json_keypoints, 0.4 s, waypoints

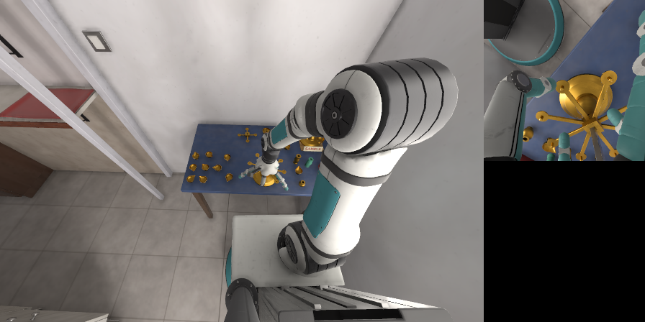R 379 71 133, -8 2 -100, 95 -30 -9, 103, tips 0 -31 146, 111 -36 130, 44 59 147, -43 60 147, -111 -36 130. Base. Camera 12 186 846, 55 -1 -83, -1 -100 0
{"arm": {"points": [389.5, 68.7, 252.6, 321.0, 89.4, 138.3, 438.0, 53.1, 127.7], "thumb": [0.0, -30.8, 146.3], "index": [111.4, -35.9, 129.7], "middle": [43.5, 59.5, 146.6], "ring": [-43.5, 59.7, 146.6], "little": [-111.1, -35.9, 129.6]}, "base": [0.0, 0.0, 0.000]}

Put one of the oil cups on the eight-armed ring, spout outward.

{"arm": {"points": [388.4, 69.2, 255.1, 319.9, 89.9, 140.9, 436.6, 53.6, 130.2], "thumb": [0.0, -31.3, 146.0], "index": [111.8, -35.9, 129.4], "middle": [43.5, 59.3, 146.6], "ring": [-43.9, 60.3, 146.8], "little": [-111.3, -35.9, 129.6]}, "base": [0.0, -0.1, 0.000]}
